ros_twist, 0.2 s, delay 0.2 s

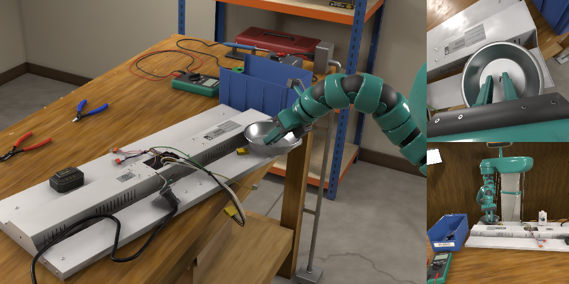R 628 253 44, 48 40 -78, 44 -88 -18, 20. Camera -632 849 808, 82 -29 -49, -31 -95 3

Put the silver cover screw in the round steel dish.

twist: {linear: {x: -0.011, y: 0.007, z: 0.062}, angular: {x: 0.00, y: 0.00, z: 0.00}}
gripper: {position: 0.020}
